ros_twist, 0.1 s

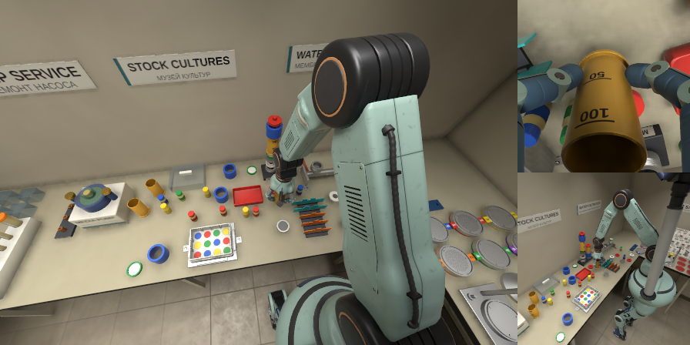R 404 57 69, 1 0 -100, 76 65 1, 39, tips 0 -27 147, 24 14 147, -24 14 146. Base. Head -9 54. Camera 42 200 769, 58 -9 -81, -15 -99 0

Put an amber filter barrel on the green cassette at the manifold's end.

twist: {linear: {x: 0.037, y: -0.130, z: 0.168}, angular: {x: 0.00, y: -0.01, z: -0.09}}
gripper: {position: 0.024}
thumb: {thumb_x: 0.000, thumb_y: 0.000, thumb_z: 0.000}
index: {index_x: 0.000, index_y: 0.000, index_z: 0.000}
middle: {middle_x: 0.000, middle_y: 0.000, middle_z: 0.000}
cmd_vel: {linear: {x: 0.000, y: 0.000}, angular: {z: 0.00}}
head: {pan: 0.00, tilt: 0.00}
